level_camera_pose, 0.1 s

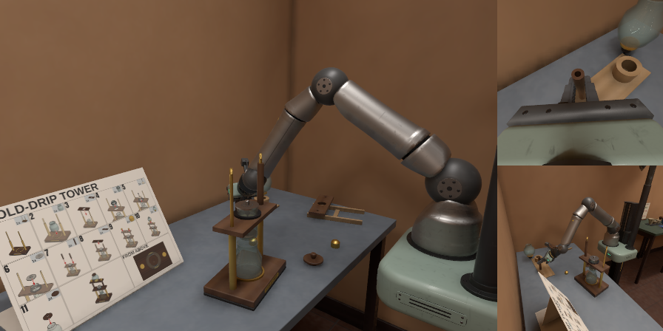R -44 470 1247, -28 59 76, 94 0 34, 17. Base. Camera 550, 0 27 96, 100 0 0
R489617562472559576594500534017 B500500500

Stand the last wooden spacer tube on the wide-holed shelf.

R489614562472559576594500534007
